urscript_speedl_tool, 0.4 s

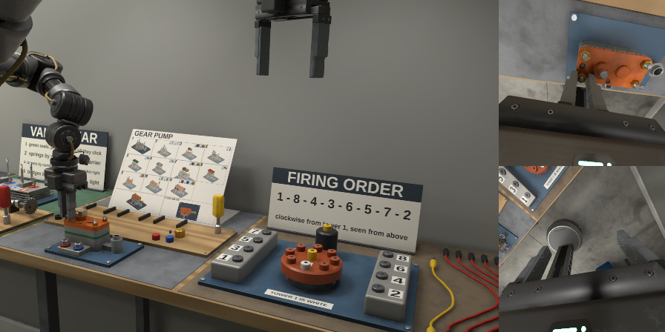R 58 -2 682, 0 100 0, 61 0 -79, 110. L -476 396 1126, 0 100 0, 89 0 -46, 16. Camera 484, 1 22 98, 100 -3 0

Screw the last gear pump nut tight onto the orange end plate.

speedl(in_tool([0.000, 0.000, 0.000, 0.00, 0.00, 0.00]), a=5) # right
rq_move(0) # right
speedl(in_tool([0.001, 0.000, -0.006, -0.01, 0.00, -1.69]), a=5) # left
rq_move(192) # left
